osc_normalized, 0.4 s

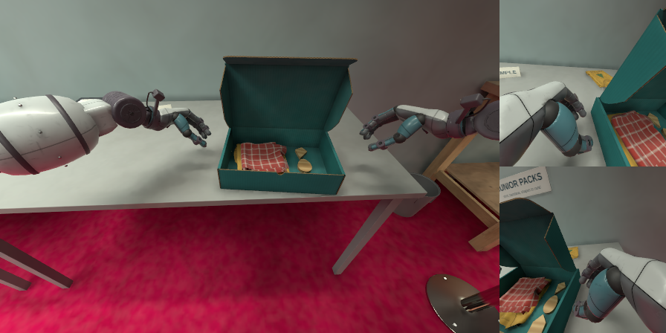R 707 -416 158, 17 64 -75, 98 -16 9, 42, tips 21 27 153, 30 89 154, 6 90 154. L 844 105 103, -9 -66 -75, -100 8 5, 46, tips 22 -26 153, 30 -90 155, 6 -94 154. Base. Head -5 42. Camera 247 -7 491, 74 -7 -67, -9 -100 0

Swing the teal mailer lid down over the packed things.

[0.136, 0.148, -0.423, 0.170, 0.094, -0.158, 0.30, 0.000, 0.000, 0.000, 0.000, 0.000, 0.000, 0.000, 0.000, 0.000, -0.151, -0.116, -0.159, -0.146, -0.068, 0.050, 0.30, 0.001, -0.031, 0.000, 0.000, 0.023, 0.000, 0.005, 0.012, 0.000, 0.000, 0.000, 0.000, 0.000, 0.000]
